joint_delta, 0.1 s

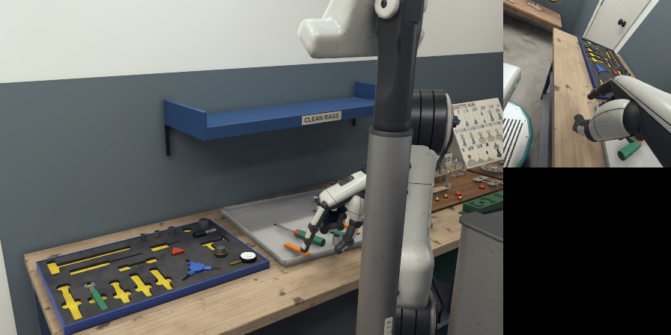R joints 38 -5 120 5 101 -144, 388 -93 901, -8 7 -99, 39 92 4, 15, tips 41 70 170, 32 153 175, 8 58 96, -14 54 85, -31 53 78. Torso joints 344. Base. Camera -508 545 1436, 87 -39 -29, -41 -91 -1

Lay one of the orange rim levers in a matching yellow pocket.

R500500500500500500576t482422508i490495501m500502507r500503507l501501503
